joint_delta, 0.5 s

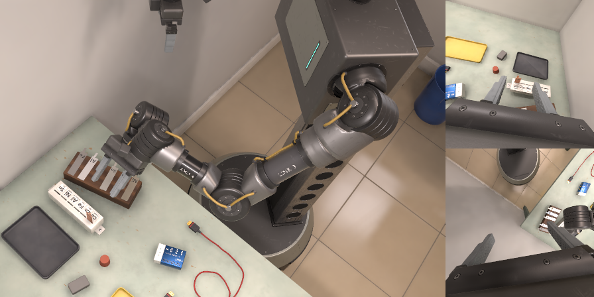R joints 138 8 -126 114 -46 33 -166, 449 -86 447, 0 0 -100, 0 100 0, 110. L joints 38 9 -37 87 -66 -109 -45, 617 202 188, 56 50 -67, 67 -75 0, 55. Torso joints 884. Camera 636 779 1436, -24 -45 -86, -97 17 18

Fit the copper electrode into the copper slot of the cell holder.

done
